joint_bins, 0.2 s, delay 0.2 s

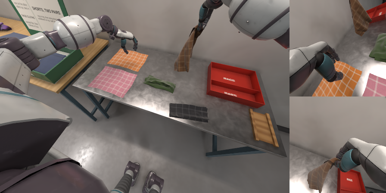R joints 104 23 -76 86 44 -84 66, 880 6 388, 13 -1 -99, 98 -12 13, 0, tips 22 53 151, 29 70 155, 6 67 153. L joints 79 64 -66 83 97 -45 -27, 797 437 182, 11 -8 -99, -81 57 -14, 49, tips 21 -23 153, 30 -93 155, 6 -93 155. Torso joints 512. Base. Head 24 57. Camera 156 28 670, 49 22 -84, 41 -91 0

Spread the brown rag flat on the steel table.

128 128 128 128 128 128 127 0 128 128 128 128 128 128 128 128 128 128 128 128 128 128 128 128 106 128 128 128 128 128 128 128 128 128 128 128 128 128 128 128
